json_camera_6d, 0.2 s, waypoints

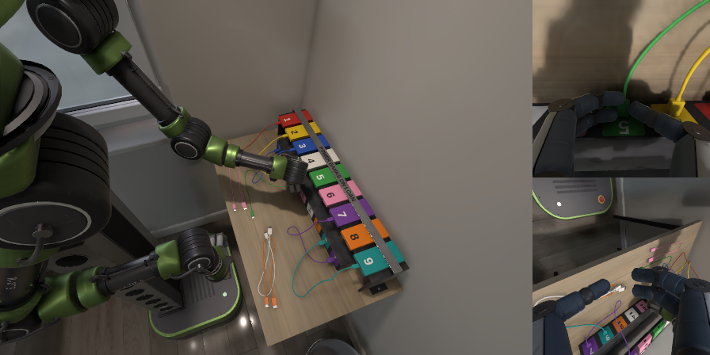R -130 231 801, 5 -1 100, -28 -96 1, 25, tips 0 -22 129, 12 20 130, -12 20 131. L 110 36 1060, 14 51 85, -24 -82 53, 8, tips 0 17 128, 12 -5 130, -12 -11 129. Base. Camera 910, 1 -58 -82
{"right": {"position": [-0.130, 0.231, 0.801], "rotation": [-0.960, 0.276, 0.046, -0.276, -0.961, 0.007], "gripper": 0.025, "thumb": [0.000, -0.022, 0.129], "index": [0.012, 0.020, 0.130], "middle": [-0.012, 0.020, 0.131]}, "left": {"position": [0.110, 0.036, 1.060], "rotation": [-0.961, 0.276, -0.003, -0.237, -0.816, 0.527], "gripper": 0.008, "thumb": [0.000, 0.017, 0.128], "index": [0.012, -0.005, 0.130], "middle": [-0.012, -0.011, 0.129]}, "base": [0.000, 0.000, 0.000]}

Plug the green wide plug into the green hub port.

{"right": {"position": [-0.129, 0.231, 0.801], "rotation": [-0.961, 0.274, 0.045, -0.274, -0.962, 0.006], "gripper": 0.025, "thumb": [0.000, -0.022, 0.129], "index": [0.012, 0.020, 0.130], "middle": [-0.012, 0.020, 0.131]}, "left": {"position": [0.113, 0.035, 1.058], "rotation": [-0.960, 0.279, 0.005, -0.234, -0.815, 0.530], "gripper": 0.000, "thumb": [0.000, 0.014, 0.127], "index": [0.012, -0.001, 0.129], "middle": [-0.012, -0.011, 0.129]}, "base": [0.000, 0.000, 0.000]}
